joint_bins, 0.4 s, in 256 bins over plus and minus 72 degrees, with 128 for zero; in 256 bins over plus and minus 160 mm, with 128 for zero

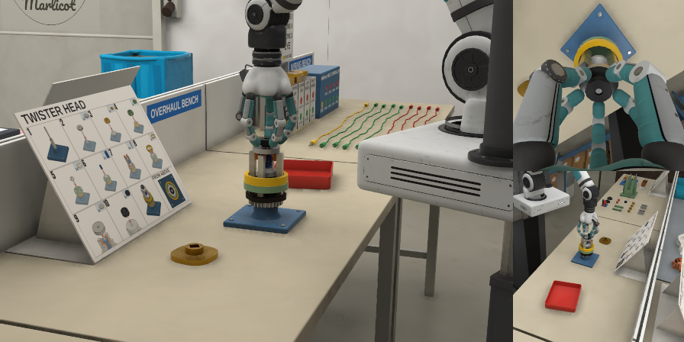R joints -2 18 115 0 46 166, 528 20 181, 0 0 -100, -96 -28 0, 40, tips 0 -28 147, 27 -9 146, 16 23 147, -16 23 147, -27 -9 146. Torso joints 745. Camera -504 1169 490, 66 -71 -24, -73 -68 1

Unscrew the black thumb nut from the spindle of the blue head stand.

128 128 128 128 128 128 50 128 132 128 125 128 128 125 125 128 130 125 128 131 129 128 128
